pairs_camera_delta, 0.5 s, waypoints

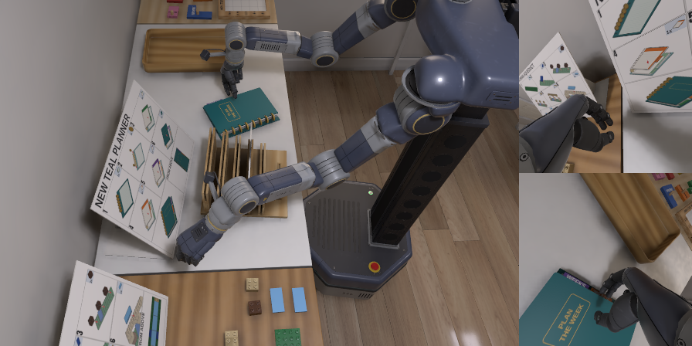R -96 -286 1450, 15 86 49, -36 -41 84, 33, tips 15 23 125, 24 70 125, 6 71 125, -10 40 66, -22 39 59. L -168 203 1043, -9 59 80, 86 -36 36, 8, tips 15 -36 125, 23 -58 126, 6 -58 125, -10 -40 66, -22 -39 59. Base. Camera 1075, 4 -57 -82

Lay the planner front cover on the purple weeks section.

R: position x=+3 y=+7 z=-1 grip=-1 thumb thumb_x=+0 thumb_y=+0 thumb_z=+0 index index_x=+0 index_y=-1 index_z=+0 middle middle_x=+0 middle_y=+0 middle_z=+0 ring ring_x=+0 ring_y=+0 ring_z=+0 little little_x=+0 little_y=+0 little_z=+0 | L: position x=+0 y=+0 z=+0 rotation rx=+0.1 ry=+0.0 rz=+0.0 grip=-1 thumb thumb_x=-1 thumb_y=+1 thumb_z=+0 index index_x=+0 index_y=-1 index_z=+0 ring ring_x=+0 ring_y=+0 ring_z=+0 little little_x=+0 little_y=+0 little_z=+0
